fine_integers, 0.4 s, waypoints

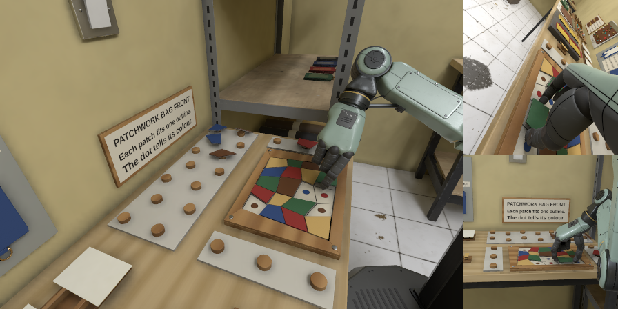R 383 -77 17, 17 -9 -98, 52 86 1, 35, tips 20 19 149, 19 92 150, 8 54 76, -13 51 68. Base. Camera 606 403 384, 2 -85 -53, -100 1 -4
38330,-7706,1738,7962,28431,-618,3534,1962,1870,14866,1926,9231,14970,822,5398,7555,-1347,5086,6753,0,0,0

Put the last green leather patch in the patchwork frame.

38330,-7707,1741,7963,28431,-618,4235,1958,1378,14867,1925,9756,14970,822,5248,8313,-1348,4837,7411,2,0,5
